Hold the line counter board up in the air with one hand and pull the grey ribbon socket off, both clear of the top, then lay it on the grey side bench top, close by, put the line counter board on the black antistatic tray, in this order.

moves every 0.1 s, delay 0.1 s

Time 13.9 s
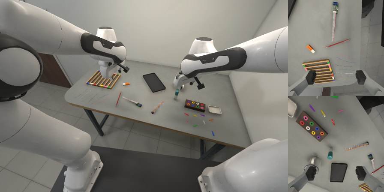C547 R566627389497600501411498455080e598530282 L453622410501600500456501410080e421530302

hold
R497501500500503500500 L500500500500500499500
R492502500500507500500 L499500500499500498500
R483505501499515500500 L498501500498500495500
R474508502499524500500 L498502501497499492500
R467510503500530500500 L496503501496499490500
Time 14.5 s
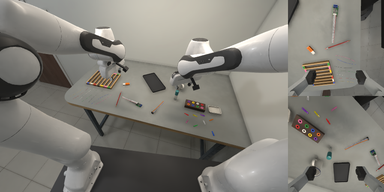C547 R561628389497600500404498472080e596530283 L453622410507600498456501410080e421530302

R463511503500533500470 L496502501495499489460
R461512503499535501500 L496502501495499488500
R461512503499535501500 L496502501495499488500
R462513502500535501500 L496502500494499488500
R462514502500535501500 L497502501494499488500
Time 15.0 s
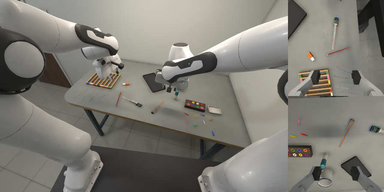C547 R540635391498600501407498538051e589532292 L451624411528595490458502409053e420531305

R462515503499535501500 L496502501494499488500
R463515503499535500500 L496502501494499488500
R463516502500535500500 L495502501495498488500
R463517503500535501500 L496502501495499488500
R464518502500535501500 L496501500494499488500
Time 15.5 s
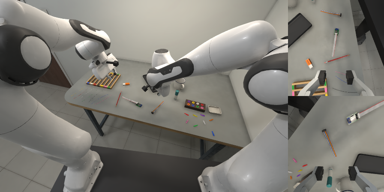C547 R519643392498600501454498589050e579537302 L449625411549585481460502408040e419531311

R465520503500535501500 L496502501494499488500
R467522502500535501500 L495502501494499488500
R468524503500535501500e474517512 L495502501494499488500
R470527502499533500500e472519510 L496502501494499489500
R473529501499530500500 L496501500495499490500
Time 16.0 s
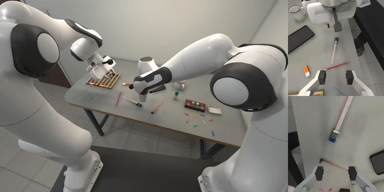C547 R500656393498600501522499598050e566545311 L447626412567569473462501407040e418533319

R479530502500523501500 L498501501496500492500
R485530502501515501500 L499500500497500494500
R490525501501508500500 L499500500
R494517500500503500500
R498509500 L500500500
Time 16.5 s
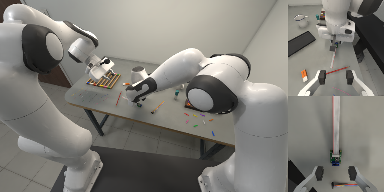C547 R490671394498600501553500585050e555555316 L445626412575560470463500407040e417535324

hold
hold
hold
hold
R501503500
R501507500
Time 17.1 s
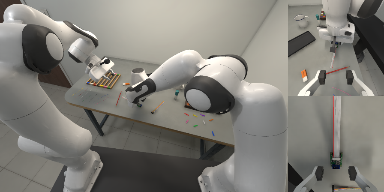C547 R490672394498600501553500585050e554557317 L445626412575560470463500407040e417535324

R501510500
R500511500500501500500
R500510500
R500508500
R500505500
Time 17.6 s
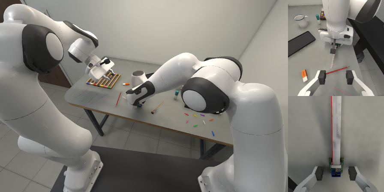C547 R490678394498600501554500584050e552559318 L445626412574560470463500407040e417535324

R500503500
R500502500
R500502500
R500502500
R500502500
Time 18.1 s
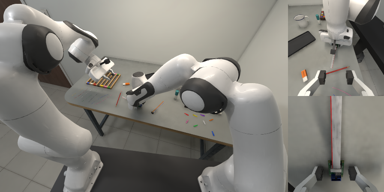C547 R490679394498600501554500584050e552560319 L445626412574560470463500407040e417535324

R500502500
R500502500
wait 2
R500500500
hold
R501499500
hold
R500500500
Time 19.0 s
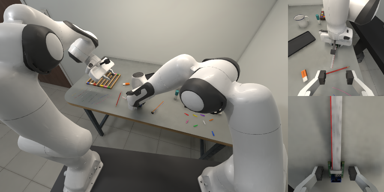C547 R491680394498600501554500584050e552560319 L445626412574560470463500407040e417535324

hold
R500500500500500500460
R500500500500500500460
R500500500500500500460
hold
R500500500500500500460
R500500500500500500490
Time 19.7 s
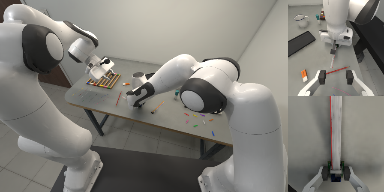C547 R491680394498600501554500584029e552560319 L445626412574560470463500407040e417535324

R500499500500500500490
R500498500500500500490
R500496500
R500491500
R500487500501499501500
R499483500502499504500
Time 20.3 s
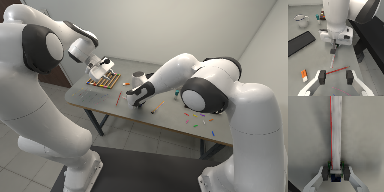C547 R491678394498600501554500584029e552559318 L445626412574560470463500407040e417535324

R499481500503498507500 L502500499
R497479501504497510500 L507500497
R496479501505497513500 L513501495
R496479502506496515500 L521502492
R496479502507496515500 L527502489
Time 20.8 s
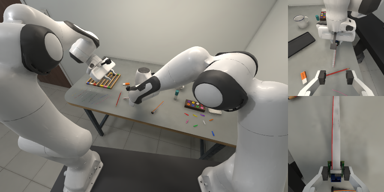C547 R489667394482598508550502587029e559552316 L448626411575560470463500407040e417535323

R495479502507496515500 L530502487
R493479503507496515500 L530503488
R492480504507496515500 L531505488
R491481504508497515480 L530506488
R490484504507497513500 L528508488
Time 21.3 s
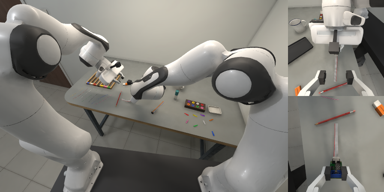C547 R486655396454587518541503591020e570548317 L465628404574560470463500407040e420533318

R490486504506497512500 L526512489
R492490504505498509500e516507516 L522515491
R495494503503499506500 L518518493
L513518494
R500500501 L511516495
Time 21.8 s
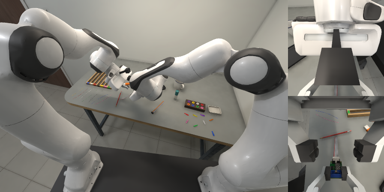C547 R482648397438574525537500593020e579550326 L478635399574560470463500407040e423533319

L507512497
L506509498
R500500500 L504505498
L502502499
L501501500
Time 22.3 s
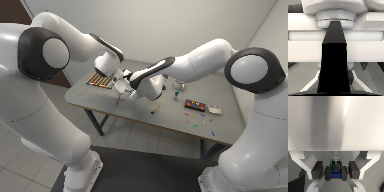C547 R482648398437574525537500593020e579551326 L482641397575560470463500407040e425534322

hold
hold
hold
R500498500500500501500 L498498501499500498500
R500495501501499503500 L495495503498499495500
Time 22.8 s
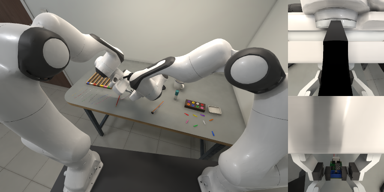C547 R482648397437574525537500593020e579551326 L483642397574560470463500407040e425535322

R500490503502498505500 L490492506496498491500
R499486504502497508500 L487488508495497487500
R498483504502496509500 L485487509494496484500
R499481505502496510500 L484486509493496483500
R498480505502496510500 L484486508493497482500
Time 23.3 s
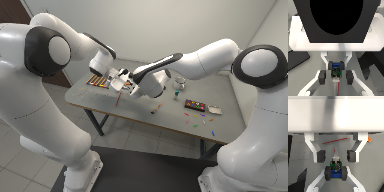C547 R481642399429566525533500594020e589554332 L477637400586542470467500406040e423536326

R499481505502495511500 L484486508494496482500
R498481505503495511500 L485486507494496482500
R499481506503496511500 L486485507494496481500
R498481505502496511500 L488485506495496481500
R498481504502496510500 L490485505495496481500
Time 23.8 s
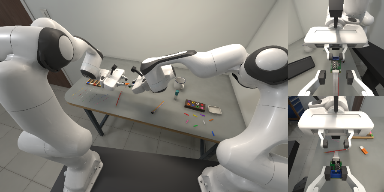C547 R480631401416550522526501597020e605564340 L469629404596508474474499403040e419539334

R499481504503496510500 L492485504495497481500
R498482504503496510500 L493485504496497481500
R499485505502496509500 L497485503497496482500
R499487503502497508500 L500488501497497484500
R499491502501498506500 L504493500498498489500
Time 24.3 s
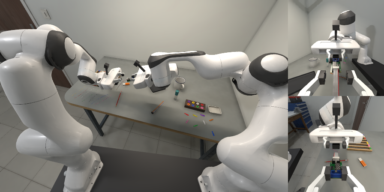C547 R480621404407533518519500598020e616575345 L465620406595474482481500402040e415544341

R500495502 L508497500499499493500
L511499498
R500500500500500501500 L512501498499500498500
L510500498
R500500500 L508500498500500500500
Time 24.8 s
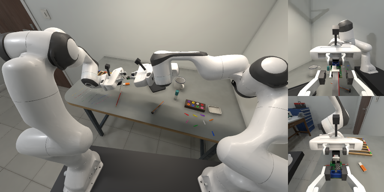C547 R479618404405528516517500599020e618579346 L470618406591462484483500402040e416545344

L506499498
L504499499
hold
L500500500
hold
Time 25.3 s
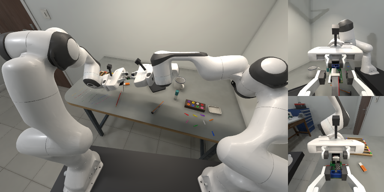C547 R479618404405527516517500599020e618579346 L472618405591462484483500402040e417545343

hold
L500500500500500500460
hold
hold
hold
hold
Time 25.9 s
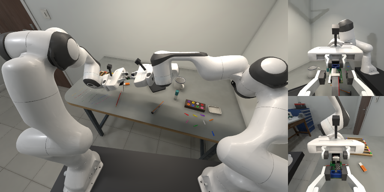C547 R479618404405527516517500599020e618579346 L472618405591462484483500402030e417545343

hold
hold
L500500500
hold
hold
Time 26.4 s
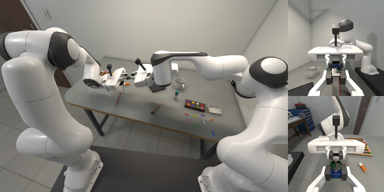C547 R479618404405527516517500599020e618579346 L472618405591462484483500402016e417545343

R500500500500500500528
hold
hold
hold
hold
hold
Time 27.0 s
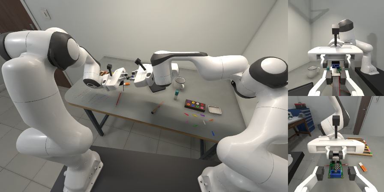C547 R479618404405527516517500599048e618579346 L472618405591462484483500402016e417545343

hold
hold
R501501500500501499500 L501501500501500502500
R501503499500501497500 L502502499501500504500
R502505497500501496500 L503504498502501507500
R503508496500501494500 L503505497503502510500
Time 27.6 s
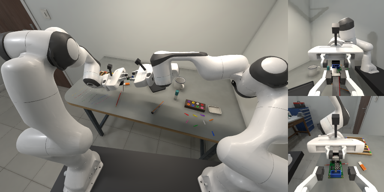C547 R480618404406529517517500598048e618578346 L473619405592465484483500402016e417544342

R505510497500502493500 L505506497503502513500
R504510495499503492500 L505507496504502514500
R505512496499503492500 L506508496504502514500
R504512496499503492500 L505508496504502514500
R503513496498503492500 L506509496504502515500
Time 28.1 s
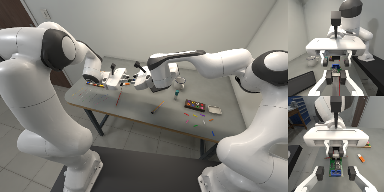C547 R482624402411541520521498598048e614569342 L475622403597487479479502402016e419540336

R502513495499502492500 L506509496504502515500
R503513496499502492500 L506508496504502514500
R503513497498503492500 L507508495504503514500
R501513497498503492500 L506509496504502515500
R501513497498503493500 L506509496504502515500
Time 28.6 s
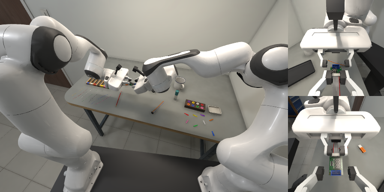C547 R484631400419554523526498597048e605559336 L478627401595515474474503404016e421537328

R501513496497503493500 L506509496504502514500
R501513497497503492500 L507510496504502514500
R500513497497503492500 L506510495504502515500
R501512497497503492500e471486481 L506509495504502514500
R500511497497502493500e473489483 L506509496503502513500
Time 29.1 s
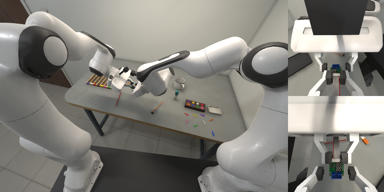C547 R484639398429566524531499595048e592551329 L482633399586543473469502405016e423534322

R498508498498502494500e478492486 L505508497503502511500
R499506500499502496500e483496491 L504506498503501508500
R497503500499501497500e489498494 L503504498502501505500
R498502500e493499497 L501502499501501503500
R499502500
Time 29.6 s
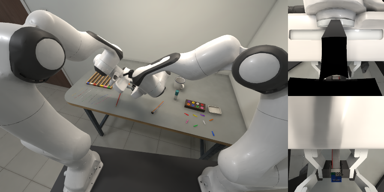C547 R483643398436573523534501594048e582548323 L484637397576559473466501406016e424533319

hold
hold
hold
R500500500500500500460
R500500500500500500460
R500500500500500500460
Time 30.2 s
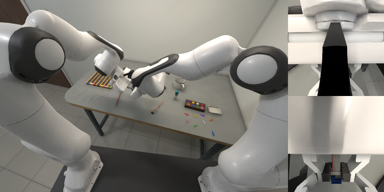C547 R483643398436574523534500594048e581548323 L484637397575560473466500406016e424533318

R500500500500500500460
R500500500500500500490
R500500500500500500490
R500500500500500500490
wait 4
L501499500
L502498499
L503497499
L504496498
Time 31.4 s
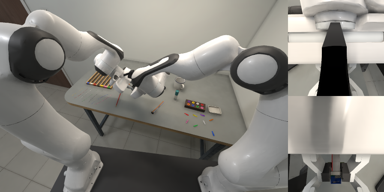C547 R483643398436574523534500594029e581548323 L484637397575560473466500406016e424533318

L505495498
L506494497
L506494498
L505495498
hold
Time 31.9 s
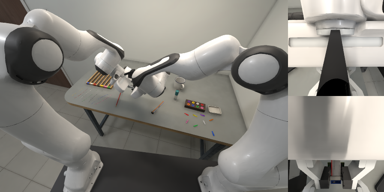C547 R483643398436574523534500594029e581548323 L486634397576560473466500406016e424533317

hold
hold
R501502500 L500499500
R504503499 L499498500
R510504496 L497497501
R515502494 L495497502
